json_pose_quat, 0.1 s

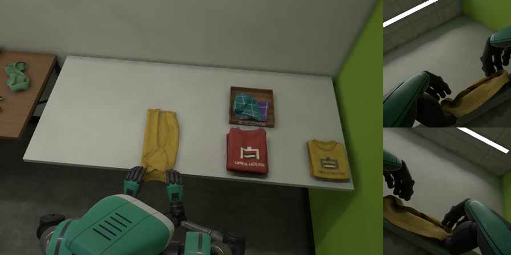R 523 -44 806, 95 26 -16, 16 4 99, 20, tips 16 29 124, 21 63 125, 4 66 125, -12 59 121, -27 62 109. L 518 80 805, 95 -27 -17, -16 5 -99, 36, tips 15 -21 124, 21 -72 125, 4 -73 125, -12 -73 122, -27 -74 109. Base. Camera -199 -185 2262, 57 3 -82, 9 -100 2
{"right": {"position": [0.523, -0.044, 0.806], "rotation": [0.392, 0.466, 0.604, 0.514], "gripper": 0.020, "thumb": [0.016, 0.029, 0.124], "index": [0.021, 0.063, 0.125], "middle": [0.004, 0.066, 0.125], "ring": [-0.012, 0.059, 0.121], "little": [-0.027, 0.062, 0.109]}, "left": {"position": [0.518, 0.080, 0.805], "rotation": [0.390, -0.461, 0.610, -0.512], "gripper": 0.036, "thumb": [0.015, -0.021, 0.124], "index": [0.021, -0.072, 0.125], "middle": [0.004, -0.073, 0.125], "ring": [-0.012, -0.073, 0.122], "little": [-0.027, -0.074, 0.109]}, "base": [0.000, 0.000, 0.000]}

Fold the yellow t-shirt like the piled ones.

{"right": {"gripper": 0.000, "thumb": [0.018, 0.056, 0.113], "index": [0.020, 0.048, 0.120], "middle": [0.004, 0.058, 0.123], "little": [-0.027, 0.061, 0.109]}, "left": {"gripper": 0.027, "thumb": [0.015, -0.025, 0.124], "index": [0.021, -0.068, 0.125], "middle": [0.004, -0.068, 0.125], "ring": [-0.012, -0.068, 0.122], "little": [-0.027, -0.070, 0.109]}}
